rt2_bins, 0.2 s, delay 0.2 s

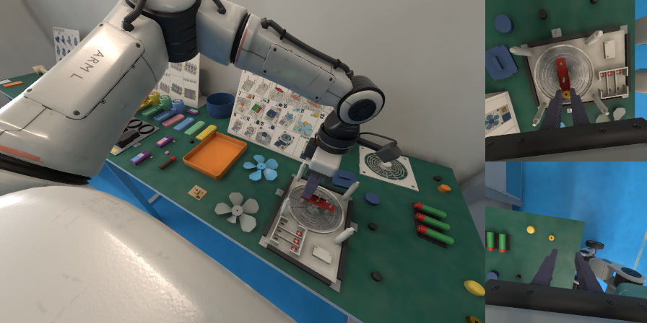R 315 -333 137, 0 0 -100, -100 -2 0, 40. L 450 20 68, 0 0 -100, -100 1 0, 18. Base. Head 32 46. Camera 139 42 447, 59 37 -72, 53 -85 0

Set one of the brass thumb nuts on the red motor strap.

0 128 128 128 128 128 128 175 128 128 125 128 128 128 255 128 128 128 128 128
